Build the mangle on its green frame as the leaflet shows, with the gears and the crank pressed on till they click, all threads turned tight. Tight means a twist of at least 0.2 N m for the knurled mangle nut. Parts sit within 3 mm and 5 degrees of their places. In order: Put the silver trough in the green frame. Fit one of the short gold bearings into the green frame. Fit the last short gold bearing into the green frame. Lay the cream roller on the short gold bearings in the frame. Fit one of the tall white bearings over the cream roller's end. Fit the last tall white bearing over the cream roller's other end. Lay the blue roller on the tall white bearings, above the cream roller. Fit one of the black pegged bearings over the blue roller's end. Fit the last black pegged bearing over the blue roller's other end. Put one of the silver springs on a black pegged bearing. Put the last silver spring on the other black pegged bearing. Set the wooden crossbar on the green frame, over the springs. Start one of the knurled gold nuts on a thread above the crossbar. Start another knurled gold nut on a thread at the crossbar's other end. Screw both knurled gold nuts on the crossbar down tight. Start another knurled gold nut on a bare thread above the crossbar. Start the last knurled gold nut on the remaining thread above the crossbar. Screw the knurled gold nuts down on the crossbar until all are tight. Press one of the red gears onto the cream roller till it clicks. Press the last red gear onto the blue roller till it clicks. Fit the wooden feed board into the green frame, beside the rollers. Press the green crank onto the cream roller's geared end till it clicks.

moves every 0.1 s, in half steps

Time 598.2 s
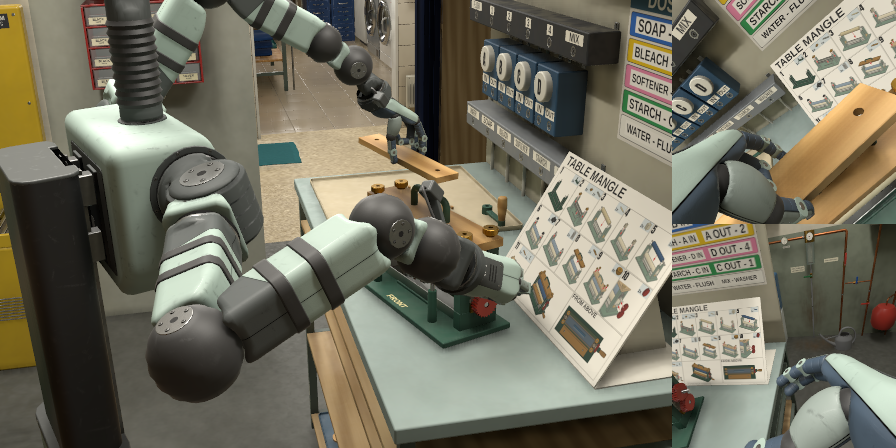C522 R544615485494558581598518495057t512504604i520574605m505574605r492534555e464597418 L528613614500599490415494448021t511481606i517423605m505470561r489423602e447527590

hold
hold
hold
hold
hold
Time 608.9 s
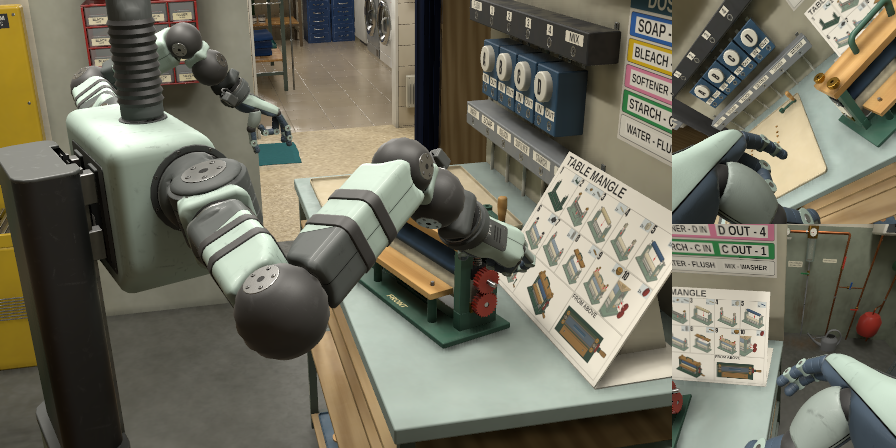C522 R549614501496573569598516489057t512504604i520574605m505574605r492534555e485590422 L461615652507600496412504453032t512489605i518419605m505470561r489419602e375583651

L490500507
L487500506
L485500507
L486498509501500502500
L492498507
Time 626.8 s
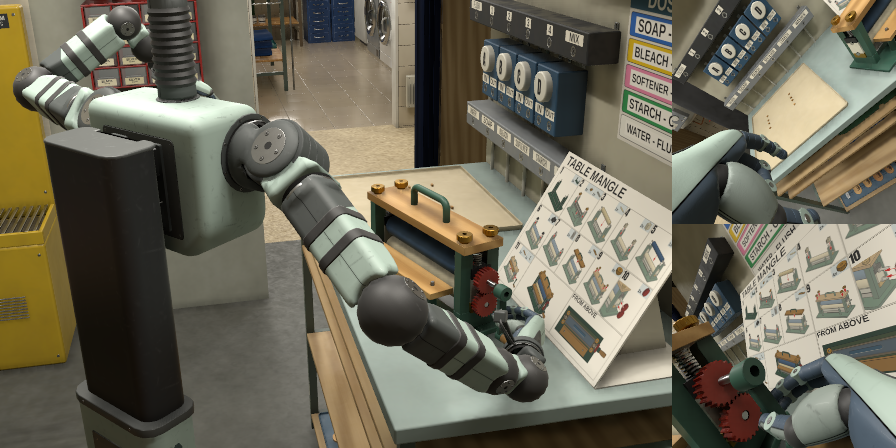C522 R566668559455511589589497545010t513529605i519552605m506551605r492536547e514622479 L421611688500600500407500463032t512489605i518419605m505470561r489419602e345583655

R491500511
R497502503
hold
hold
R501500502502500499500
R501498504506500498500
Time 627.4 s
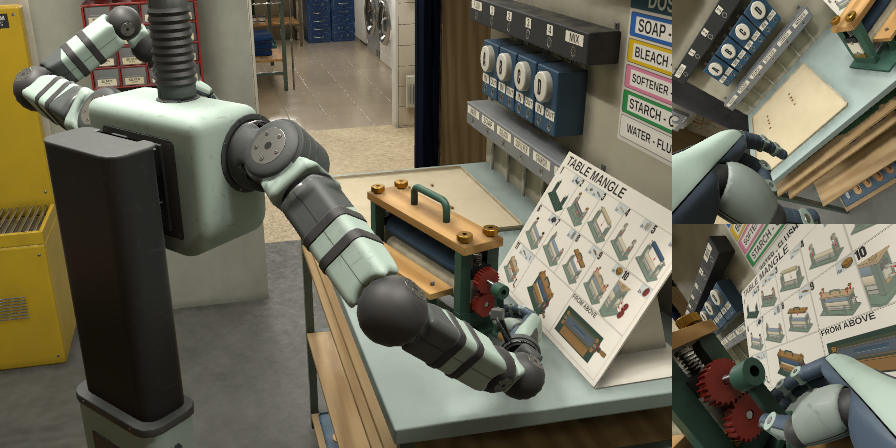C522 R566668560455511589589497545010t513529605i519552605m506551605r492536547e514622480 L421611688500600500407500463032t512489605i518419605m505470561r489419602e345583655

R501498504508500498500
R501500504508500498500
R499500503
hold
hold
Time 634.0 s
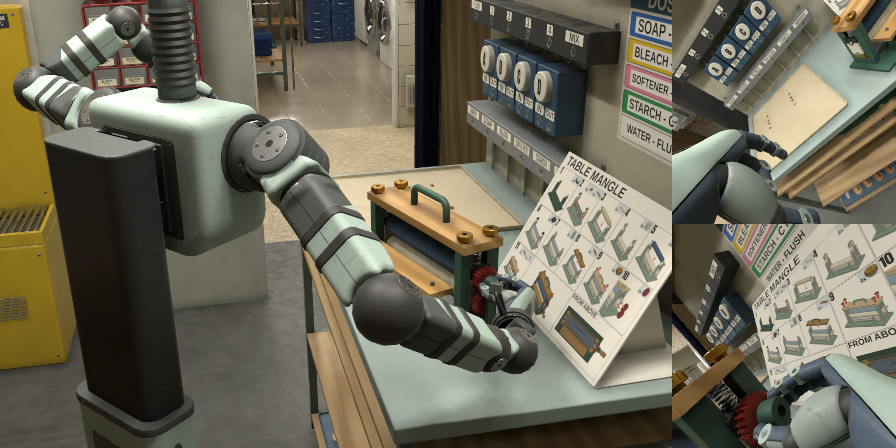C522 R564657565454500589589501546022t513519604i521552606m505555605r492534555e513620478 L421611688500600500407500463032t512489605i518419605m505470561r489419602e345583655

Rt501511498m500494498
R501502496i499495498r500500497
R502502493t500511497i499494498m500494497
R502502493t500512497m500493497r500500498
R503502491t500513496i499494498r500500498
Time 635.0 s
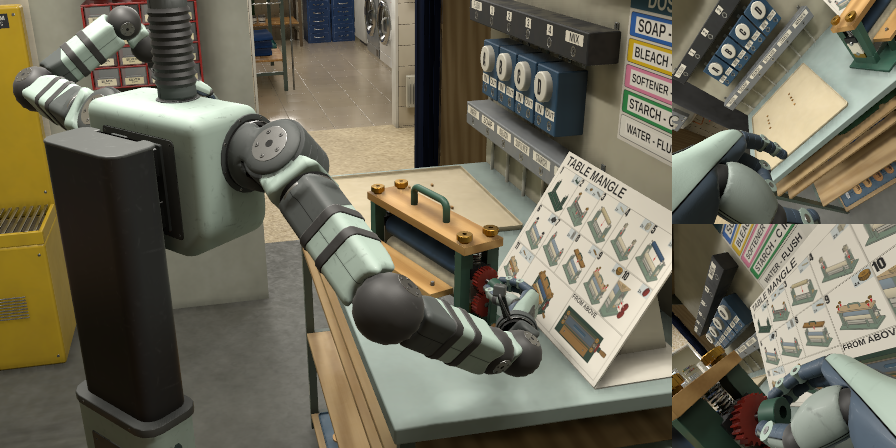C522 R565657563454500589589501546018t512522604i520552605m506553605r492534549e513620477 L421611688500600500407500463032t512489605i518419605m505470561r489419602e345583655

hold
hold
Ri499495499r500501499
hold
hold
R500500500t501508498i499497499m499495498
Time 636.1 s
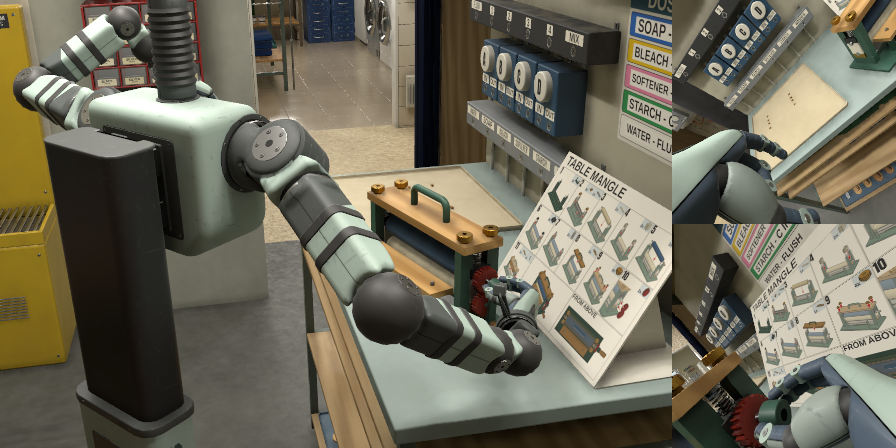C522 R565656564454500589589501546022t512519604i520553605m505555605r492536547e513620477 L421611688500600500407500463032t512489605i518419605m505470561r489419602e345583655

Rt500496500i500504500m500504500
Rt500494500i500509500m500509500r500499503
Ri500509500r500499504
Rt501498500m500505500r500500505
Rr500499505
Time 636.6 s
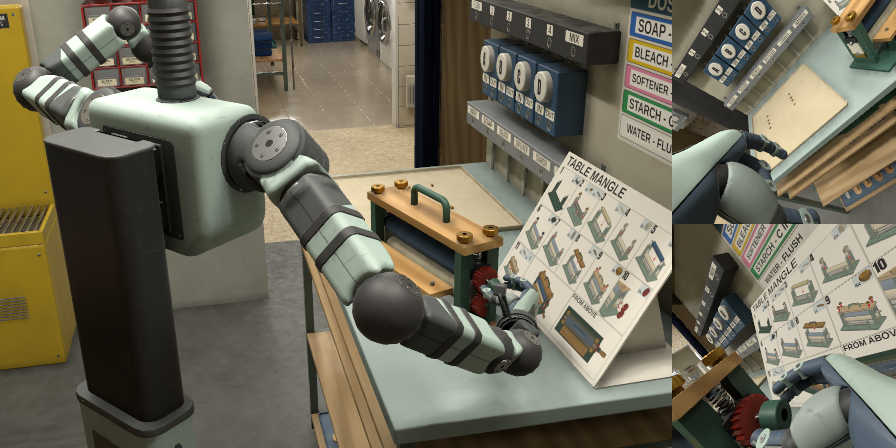C522 R565657564454500589589501546036t512514604i520563605m505563605r492535551e513620477 L421611688500600500407500463032t512489605i518419605m505470561r489419602e345583655

Rr500499504
R499502496r500499503
R505502488
R509502481
R510502478
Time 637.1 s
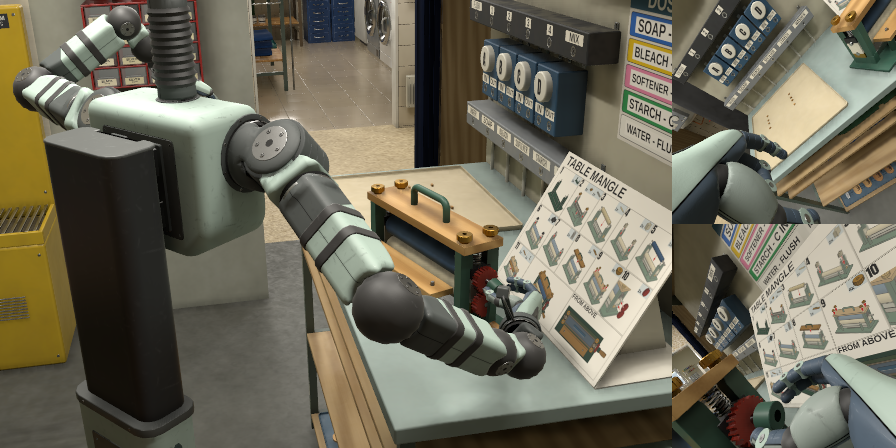C522 R566657561454500589589501546036t513515604i520563605m505564605r492534555e513619477 L421611688500600500407500463032t512489605i518419605m505470561r489419602e345583655

R504502478
R487502479
R474502483503500501500
R472502496
R475502508
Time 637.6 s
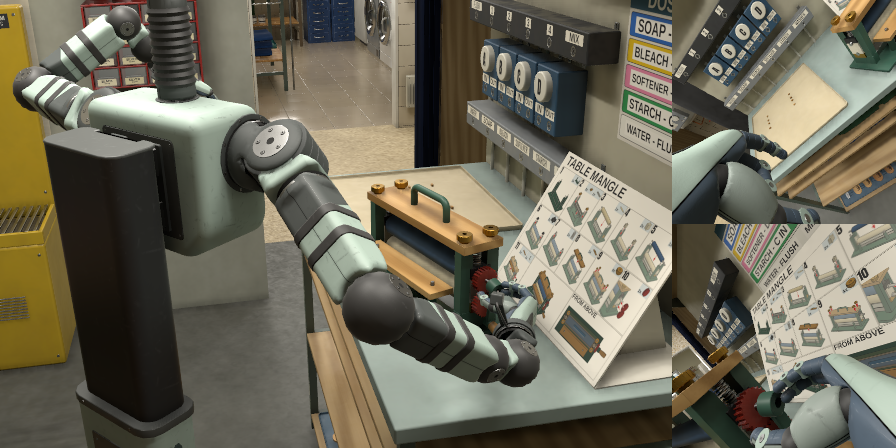C522 R562657557454499589589500546037t513515604i520564605m505564605r492534555e510618475 L421611688500600500407500463032t512489605i518419605m505470561r489419602e345583655

R480502517
R479502525
R475502533
R470500539i499498500m499498502
R467500544
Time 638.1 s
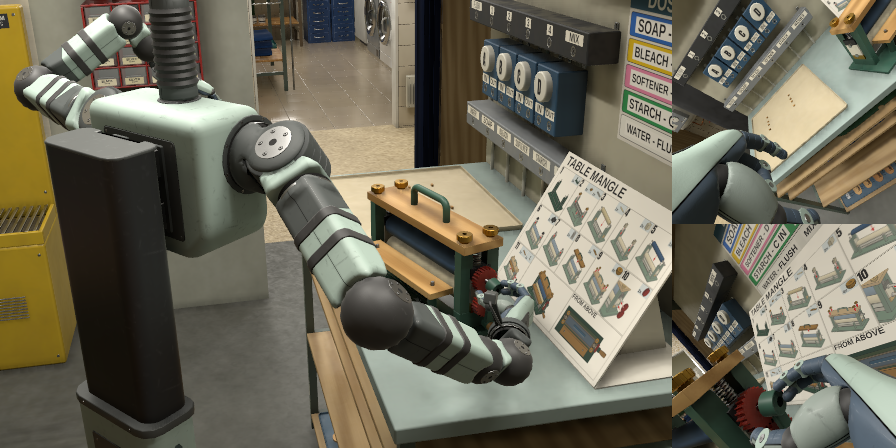C522 R562657559458500591591499542037t513515604i521565605m506564602r492534555e508619474 L422611687500600501407500463032t512489605i518419605m505470561r489419602e345583656

R464500547m499498504
hold
R466502533i498498500m499500507
R494498508500500500500t500499500i498500500m499503508 B500500500
Ri498500501m499503509
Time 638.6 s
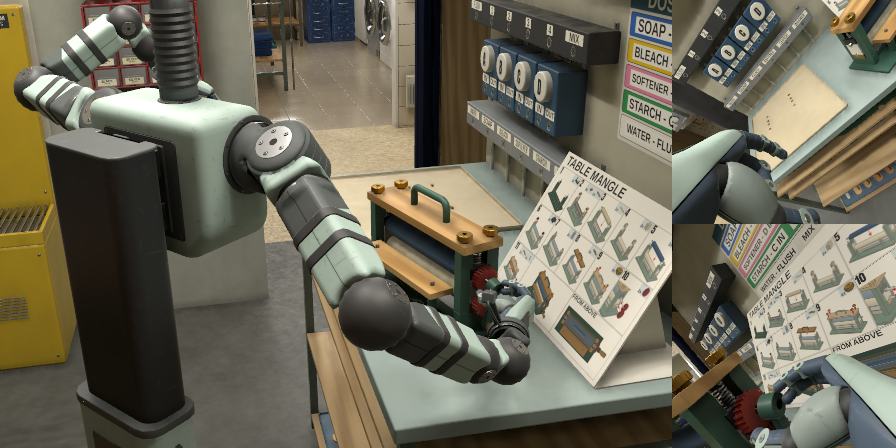C522 R563656559461500592592499539036t513514604i519564605m505561604r492534555e508619474 L422611687500600500407500463032t512489605i518419605m505470561r489419602e345584655

Rm500505507
Rm500507505
Rm501508505
R488498521500494500500i501501499m500509503
R488498516m500510503
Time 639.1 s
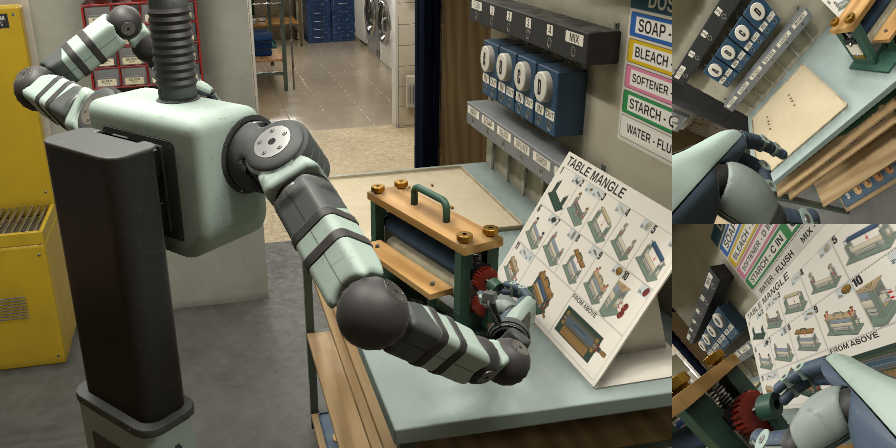C522 R563657558461500592592499539037t513514604i519565606m505562606r492534555e507619474 L422611687500600500407500463032t512489605i518419605m505470561r489419602e345583656

hold
R492498513m500510502
hold
R493500513t500502500i500498500m500498500
Rt500505500i500495500m500493499
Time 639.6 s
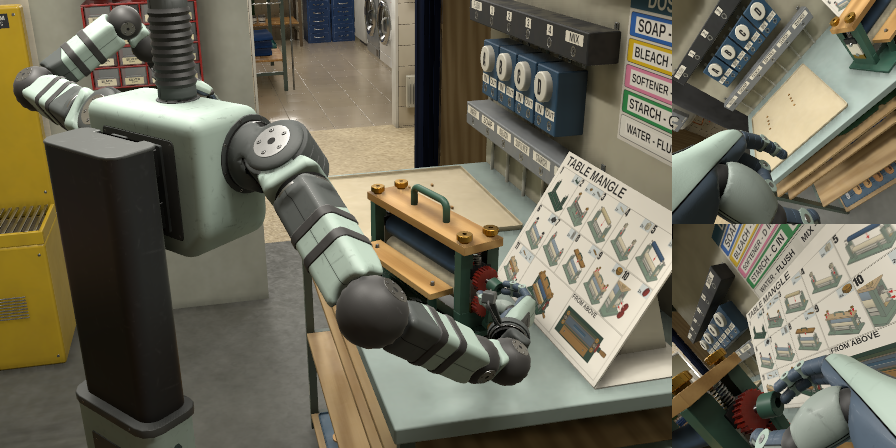C522 R563657558460500592592499540036t513515604i520565605m505562606r492534555e508619474 L422611687500600500407500463032t512489605i518419605m505470561r489419602e345583655

Rm500493499
Rt500505500i500496500m500494499
Rt500504500i500496500m500495500
Rt500504500i500496500
Rt500504500i500496500
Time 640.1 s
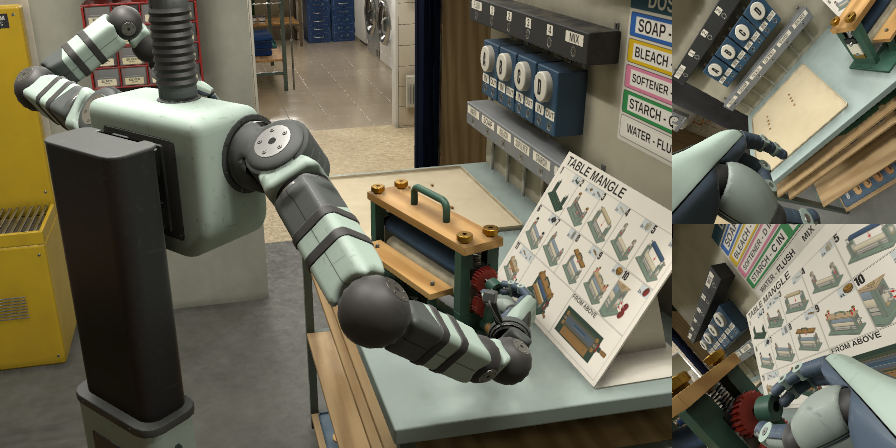C522 R563657558460500592592499540025t513521604i520559605m505558605r492534555e508619474 L422611688500600500407500463032t512489605i518419605m505470561r489419602e345583655

Rt500504500i500498500m500495500
Rt500504500i500501500
Rt500504500i500501500m500495500
Rt500504500
Rt499504500m500496500
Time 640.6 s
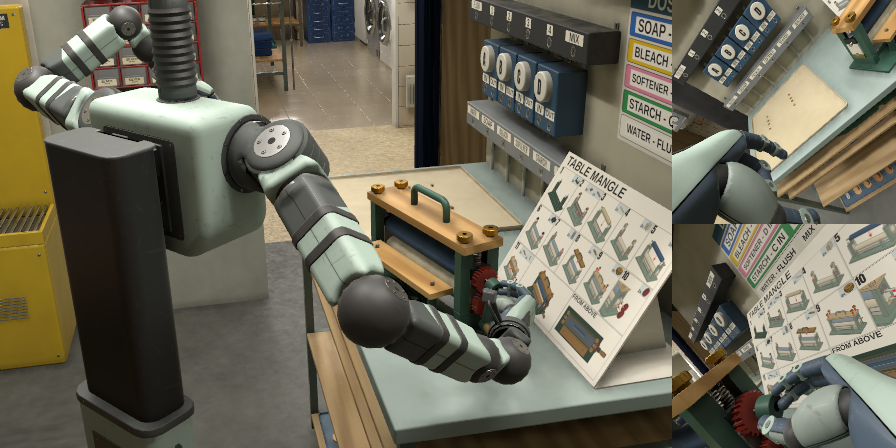C522 R563656558460500591591499540018t513527604i520560605m505555605r492534555e508619474 L422611688500600500407500463032t512489605i518419605m505470561r489419602e345583656

Rt499504500m500496500
Rt500504500m500495500
Rt500504500
Rt500504500m500501500
Rt500504500m500501500
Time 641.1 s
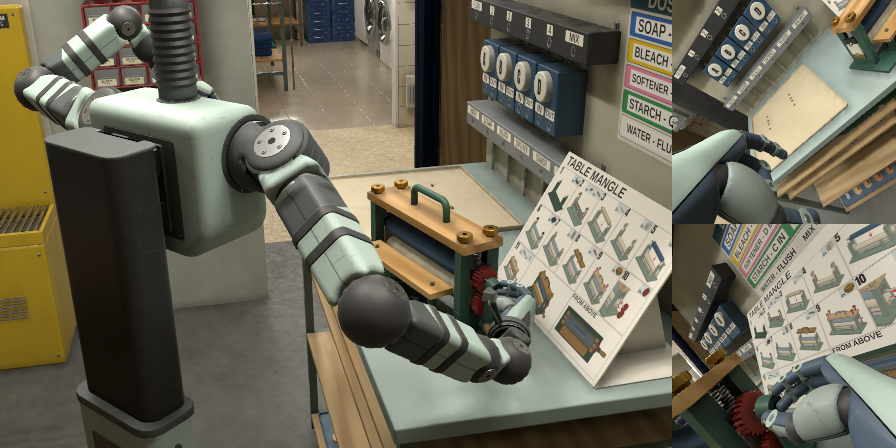C522 R563656559459500591591499541011t513533605i520560605m505553605r492534555e508619474 L422611688500600500407500463032t512489605i518419605m505470561r489419602e345583655

Rt500504500
Rt500500499i500498499
Rt501505497i499496499m500497499r500500499
Rt501511495i499492498m500494498r500500498
Rt502516493i499490498m500491497r500500497
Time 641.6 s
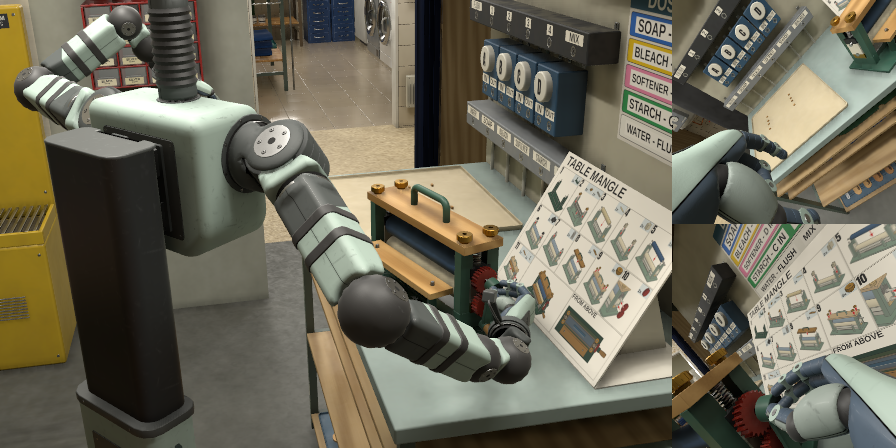C522 R563656559459500591591499541002t513540602i520559605m505552604r492534554e508619474 L422611688500600500407500463032t512489605i518419605m505470561r489419602e345583655

Ri499490498
Rr500500498
R495502504t501507496r500500498
R496502501t500503498r500500498
R495502497r500500498
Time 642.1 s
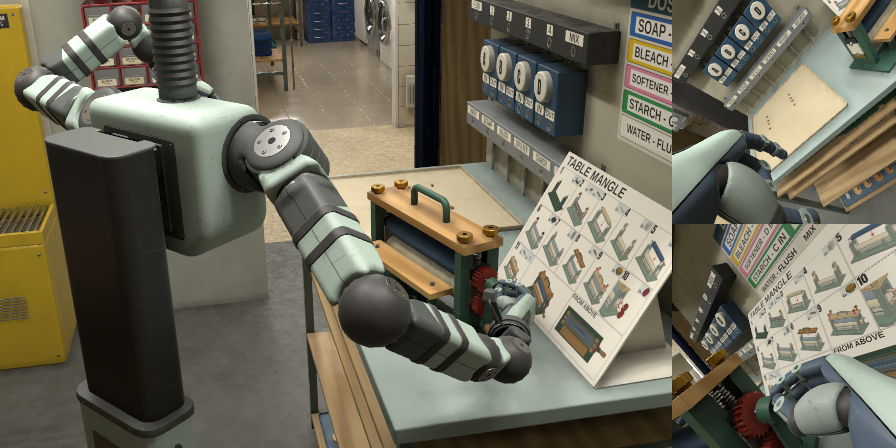C522 R563656559459500591591499541000t515548598i520556605m505547603r492534550e508619474 L422611688500600500407500463032t512489605i518419605m505470561r489419602e345583655

R496502495t499502499r500500498
R498504494t499503499r500501498
R502504493i499493498m500497499r500501498
R502504493
R502504493t499496502i499497499m500500501r500501498
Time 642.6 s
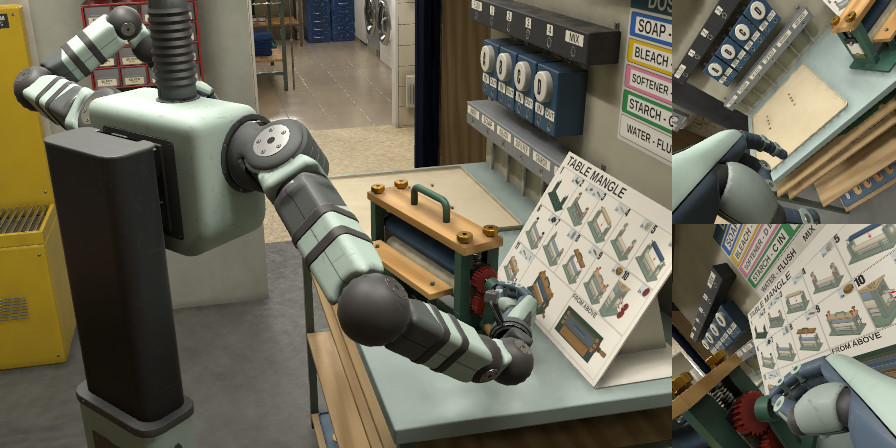C522 R563656557459500591591499541000t515548599i520553604m505546603r492535548e508618474 L422611688500600500407500463032t512489605i518419605m505470561r489419602e345583656

Rt498490505i500502501m500504502
Rt498491504r500501500
Rt498491505i500500501m500500502r500498509
Ri500497501m500497501
Rt499498501i500496500m500496500
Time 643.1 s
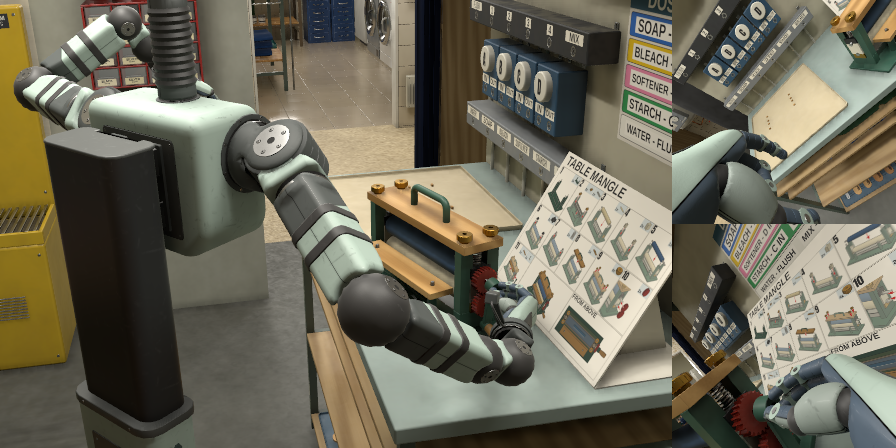C522 R563656557459500591591499541001t513537605i520553606m505547606r492533554e508618474 L422611688500600500407500463032t512489605i518419605m505470561r489419602e345583656

Rt500491500m500503500
Rt500488500i500501500m500508500
Rt500486500i500506500m500511500
Rt500487500i500509500m500511500
Rt500489500i500509500m500510500
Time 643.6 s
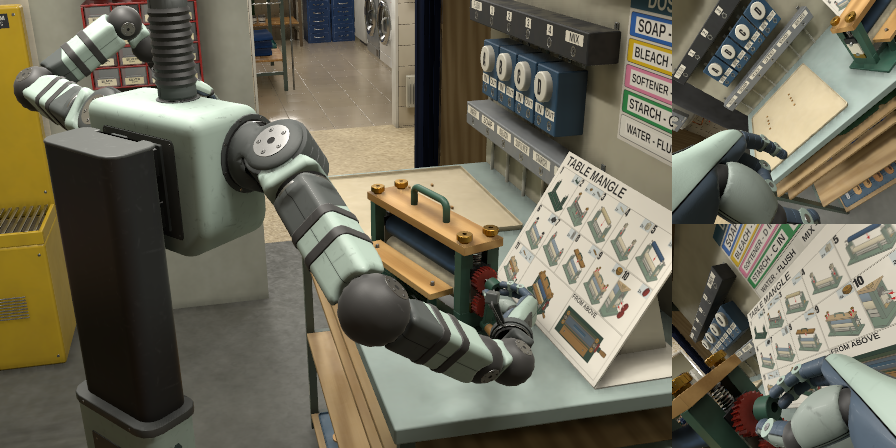C522 R563656557459500591591499541024t513521605i520558605m505558605r492533556e508618474 L422611688500600500407500463032t512489605i518419605m505470561r489419602e345583656

Rm500506500
hold
hold
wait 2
R501508502
R508522504498496501500
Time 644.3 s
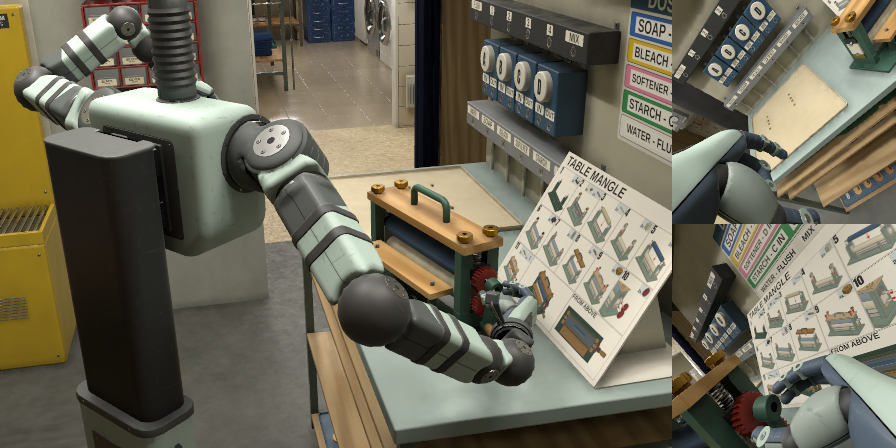C522 R563657557459500591591499541034t513516605i520562605m505562605r492533556e508619474 L422611688500600500407500463032t512489605i518419605m505470561r489419602e345583656

R513534508496494499500
R516542512496494499500
R510540518497494499500
R499530523499496496500
R490520528501498496500
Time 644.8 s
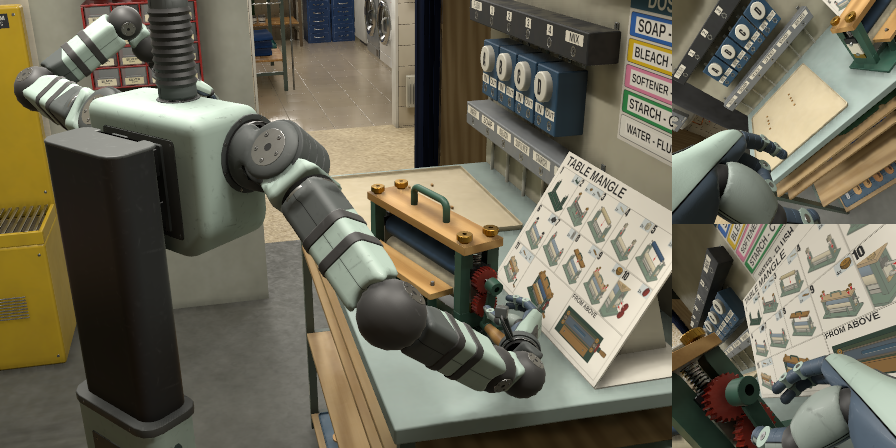C522 R565666561454503589589499546034t513516605i520562605m505562605r492533556e514624480 L422611688500600500407500463032t512489605i518419605m505470561r489419602e345583656

R487514525501500496500
R489510520501502496500
hold
hold
hold
hold
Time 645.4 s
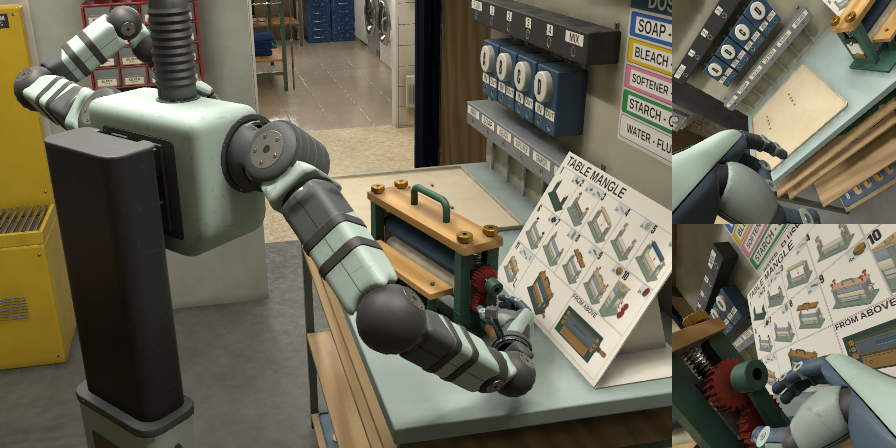C522 R564668566455503589589496546034t513516605i520562605m505562605r492533556e514626482 L422611688500600500407500463032t512489605i518419605m505470561r489419602e345583655

hold
R497500499t500504500i500497500m500497500
Rt500507500i500495500m500495500
Ri500494500m500495500
Rt500506500i500494500m500495500
Rt500505500i500494500m500495500
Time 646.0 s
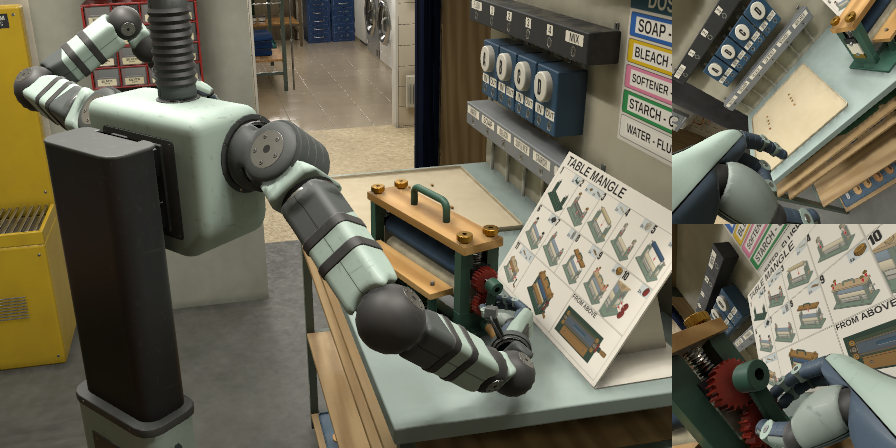C522 R563667566454503589589496546020t513523605i520555606m505556605r492533556e514626481 L422611688500600500407500463032t512489605i518419605m505470561r489419602e345583655

Rt500504500i500494500m500495500
Rt500505500i500494500m500495500
Rt500501500i500494500m500495500
Ri500499500m500495500
R499500498495500497500t500504499i499497499m500499499
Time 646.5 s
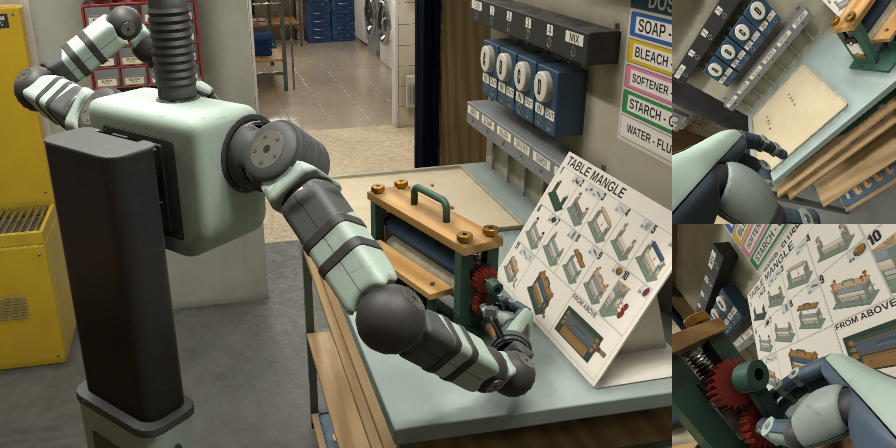C522 R563667566455504589589496546014t513524605i521550606m505550606r492533556e514626481 L422611688500600500407500463032t512489605i518419605m505470561r489419602e345583656

R501498496490498495500t501516495i498493497m500496497r500500499
R502498493485498492500t502526490i498488495m500492495r500500497
R501498496485500492500t504531487i497484494m499487494
R501498496485500492500t504529487m499487494
R501498496487498493500r500500498
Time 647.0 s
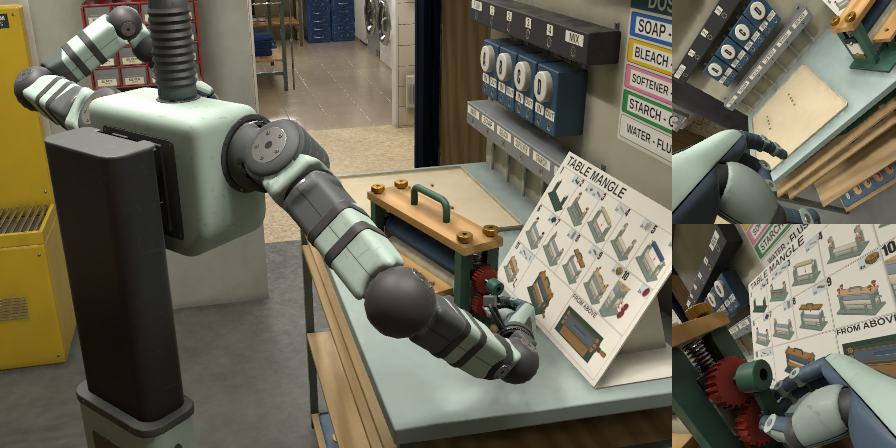C522 R564667565454517587588496547010t512527605i520550606m505550605r492534553e517619479 L422611688500600500407500463032t512489605i518419605m505470561r489419602e345583656

R501500497492500496500i497484493r500500498
R499500503m499487493r500500498
R497502503
R497502503r500500498
R497502503
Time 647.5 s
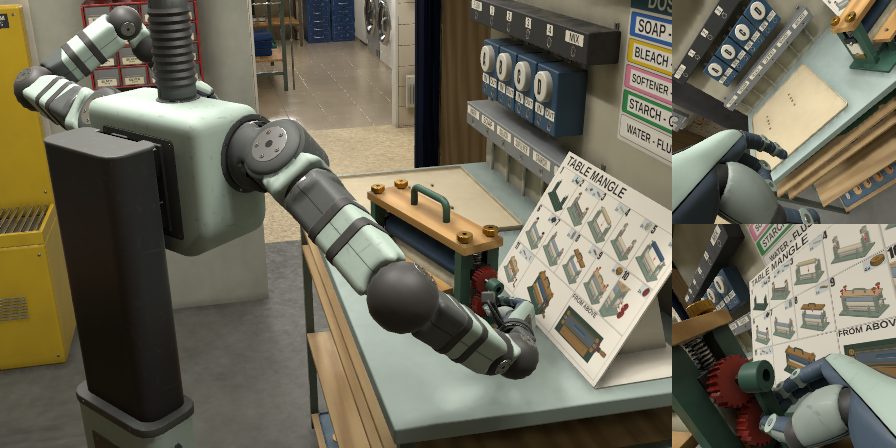C522 R564667565455521587588496547010t512527605i518550606m505550605r492534550e517617478 L422611688500600500407500463032t512489605i518419605m505470561r489419602e345583656

R497502503
Rr500501498
hold
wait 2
Rr500501499
R498504501
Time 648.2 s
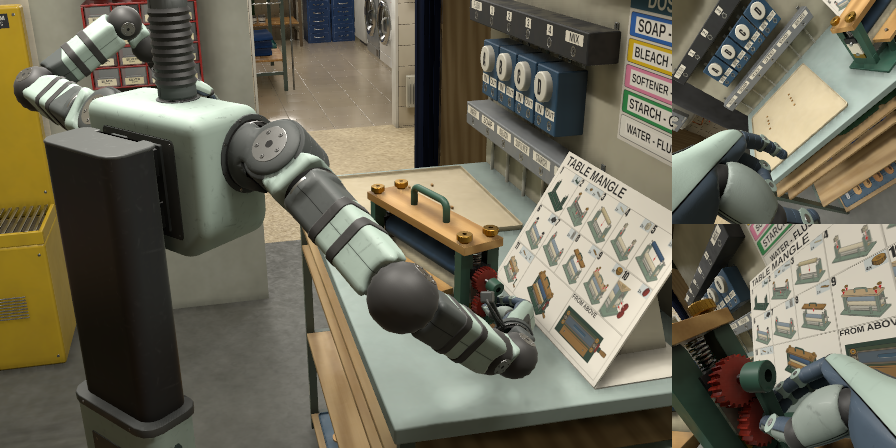C522 R563667565455521587588496547010t512528605i518550606m505550605r492535547e517617478 L422611688500600500407500463032t512489605i518419605m505470561r489419602e345583655

hold
hold
hold
Rt502515495i500492497m500493497
Rt499500500i500499500m500500501
Rt500499500i500501500m500501500
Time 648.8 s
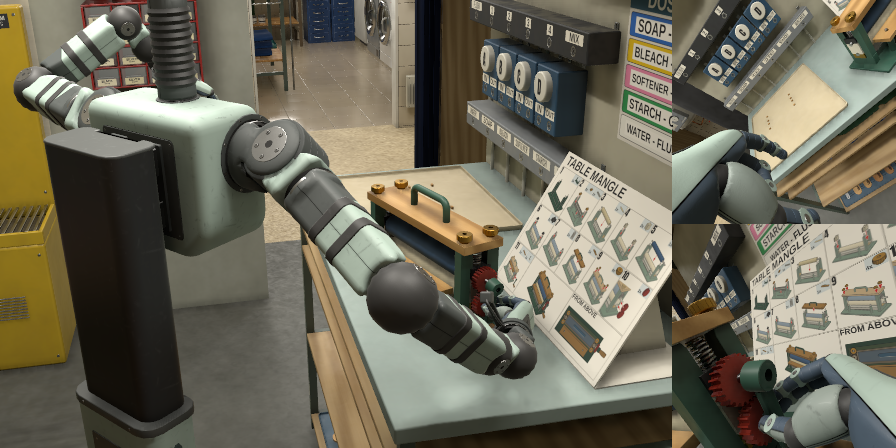C522 R563667565455521587588496547012t512526605i519551606m505551606r492535547e517617478 L422611688500600500407500463032t512489605i518419605m505470561r489419602e345583655

hold
Rt500500499i499501500m500501499
Ri499501500
Rt500496500i499505500m500505500
Rt500492500i501508499m500508500r500499504
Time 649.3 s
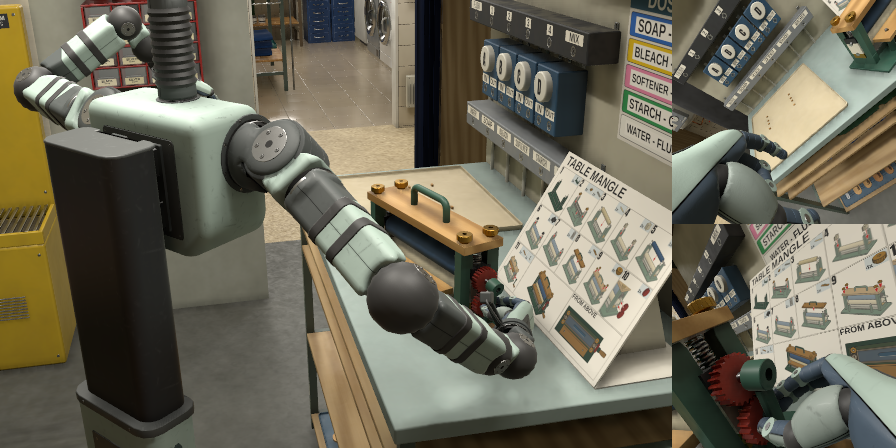C522 R563667565455521587588496547016t512524604i518553606m505553605r492535547e517617478 L422611688500600500407500463032t512489605i518419605m505470561r489419602e345583655

Rt500490500i501510499m500510500
Ri502508500r500499505
Rm500504500r500499505
Rt500499500
Rr500500503
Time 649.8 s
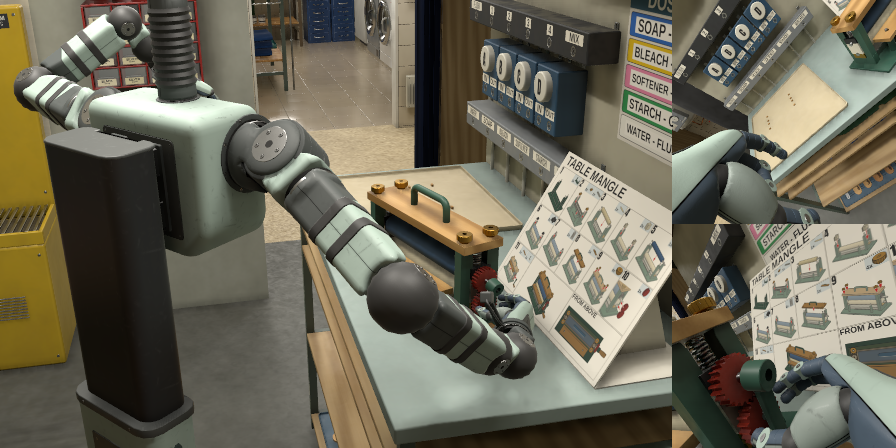C522 R563667565455521587588496547036t512515604i520564606m505563605r492534554e517617478 L422611688500600500407500463032t512489605i518419605m505470561r489419602e345583656

hold
R504500492
R511498480505500503500
R514496471508500506500
R513494469507500508500
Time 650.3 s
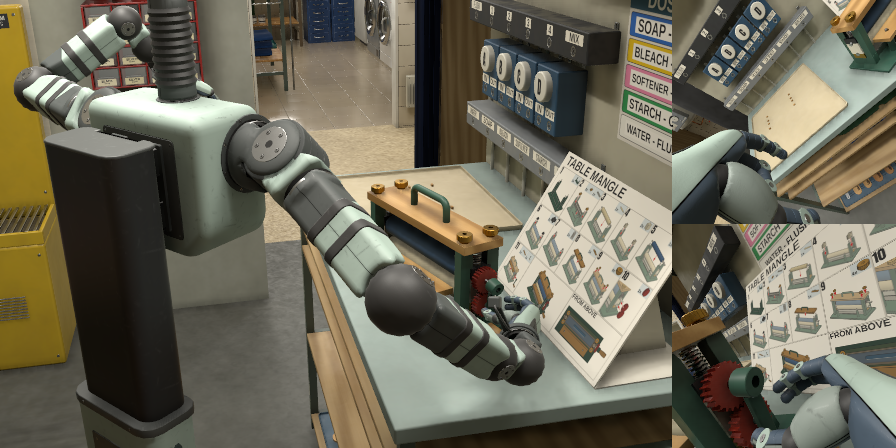C522 R566666561454516587588497547036t512515604i520564606m505563605r492534555e517617478 L422611688500600500407500463032t512489605i518419605m505470561r489419602e345583656

R506490473506500506500
R496484480
R486476488503500503500
R482472489503500503500
R480472489503500503500
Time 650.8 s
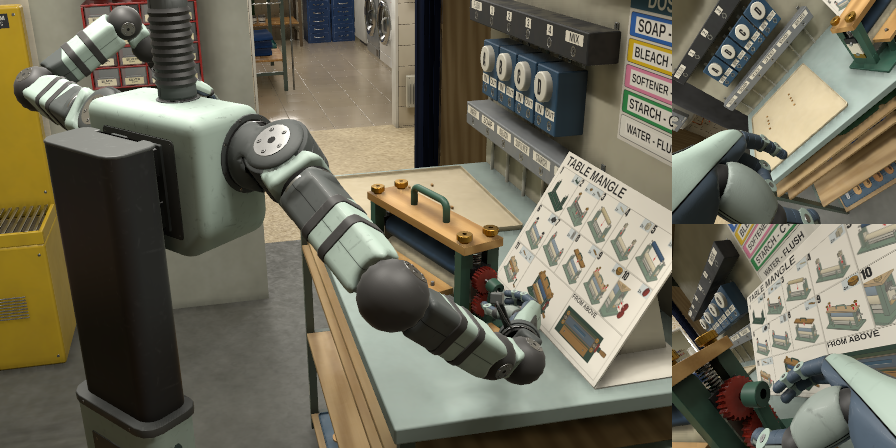C522 R563660557454512588589499546036t512515604i520564606m505563605r492534555e514614475 L422611688500600500407500463032t512489605i518419605m505470561r489419602e345583655

R482474491503500503500
R487482493
R495492497501500502500
hold
hold
hold
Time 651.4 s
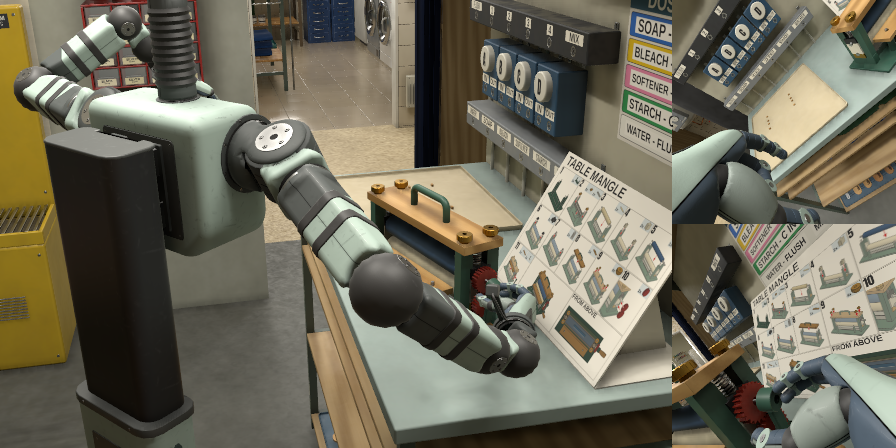C522 R562657556454510588589500546036t512515604i520564606m505563605r492534555e512611473 L422611688500600500407500463032t512489605i518419605m505470561r489419602e345583655

R497504499
hold
R496504499
R496504501
R495502504i500499499
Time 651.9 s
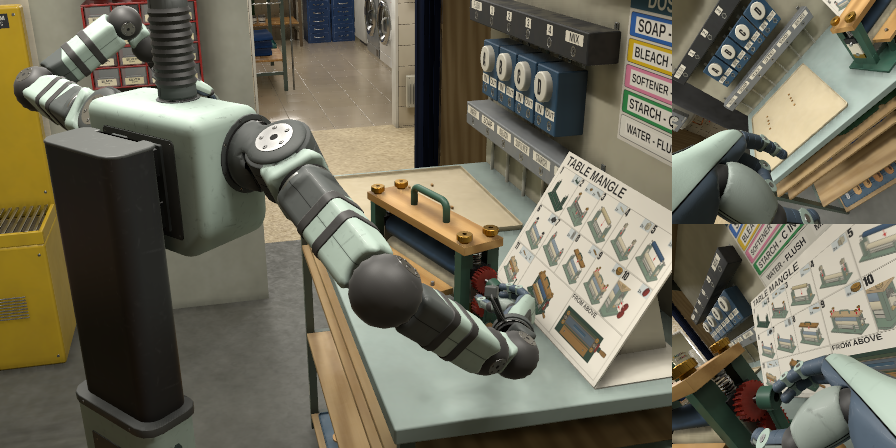C522 R561657556454510588589500546037t512515604i520565606m505563605r492534555e512611473 L422611688500600500407500463032t512489605i518419605m505470561r489419602e345583656

R495502506
R494502508
R494502508i500498500
R492502509
R492502509
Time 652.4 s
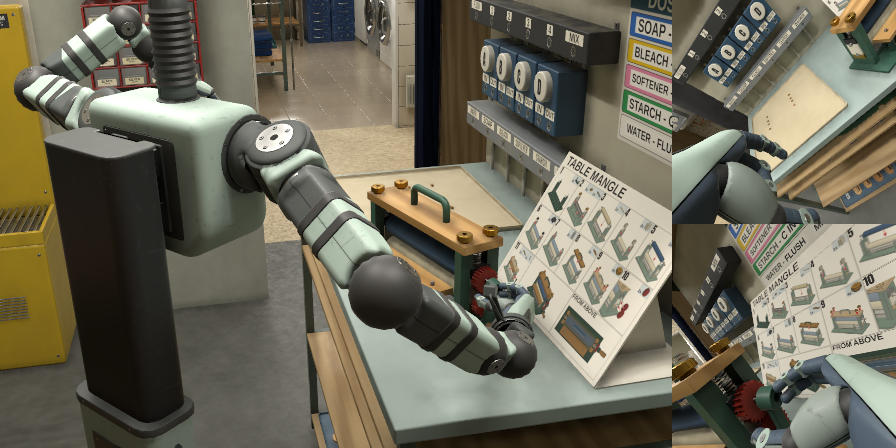C522 R561657556455510589589500546037t512515604i521565605m505563605r492534555e512611473 L422611687500600500407500463032t512489605i518419605m505470561r489419602e345583656

R492502509
Ri499497500
hold
R494502506
Ri498497501
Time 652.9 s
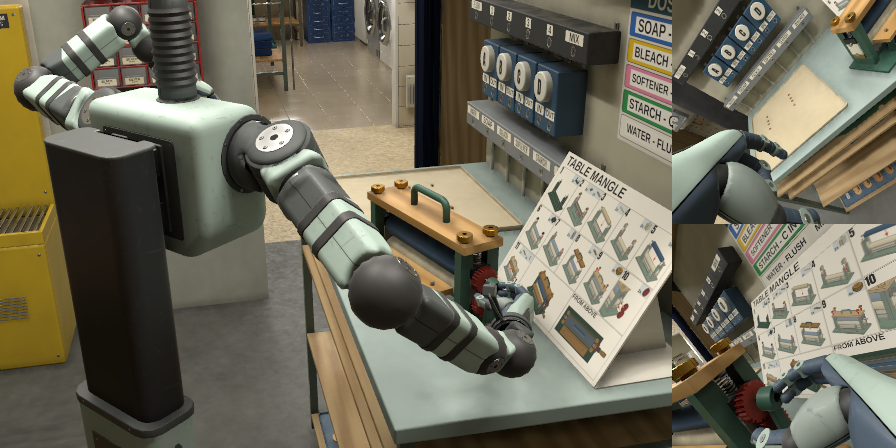C522 R561657557455510589589500546036t512515604i521564605m505563605r492534555e512611473 L422611687500600500407500463032t512489605i518419605m505470561r489419602e345583656

R494502506
R494500506e497500499
R494500506i499497500e497500499
R494500506
hold
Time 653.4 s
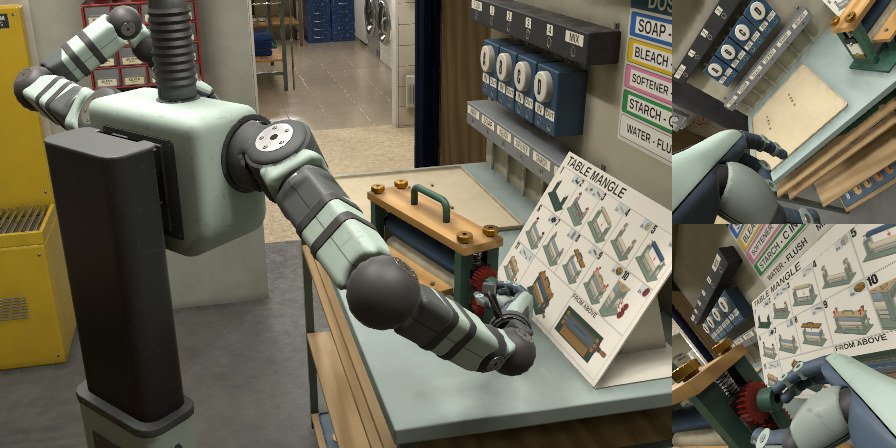C522 R561656557455510588589500546036t512515604i520564606m505563605r492534555e511612472 L422611688500600500407500463032t512489605i518419605m505470561r489419602e345583655

hold
hold
R495504504506498505500i500497499
R494508502513498508500
R496510501518498509500
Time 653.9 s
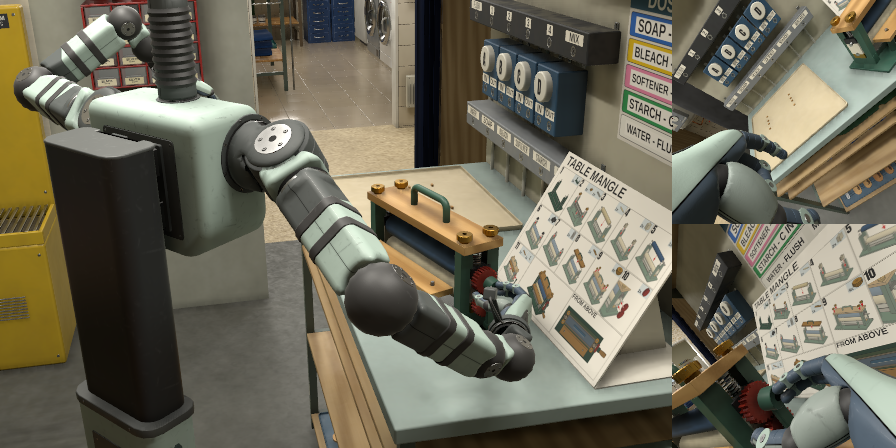C522 R560657557454503589589501546035t512515604i520562605m505563605r492534555e510614473 L422611688500600500407500463032t512489605i518419605m505470561r489419602e345583656

R497510503517498507500
R497508503510498505500
R497504503
R495500506i500501500
R495498506
